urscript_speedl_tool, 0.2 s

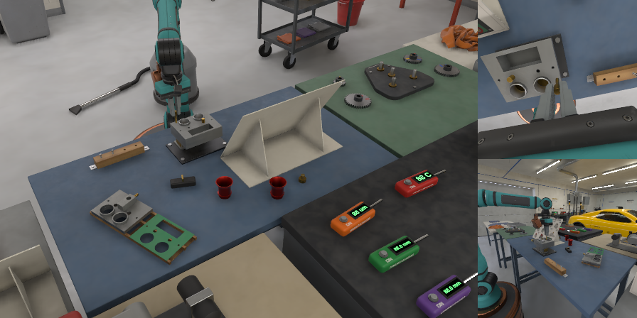R -225 857 1345, -1 100 0, -84 -1 -54, 10. Base. Camera 1030, 0 62 78, 100 0 0

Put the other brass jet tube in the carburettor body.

speedl(in_tool([0.037, -0.089, 0.054, 0.00, 0.00, 0.00]), a=5)
rq_move(255)
set_base([0.000, 0.000, 0.00])
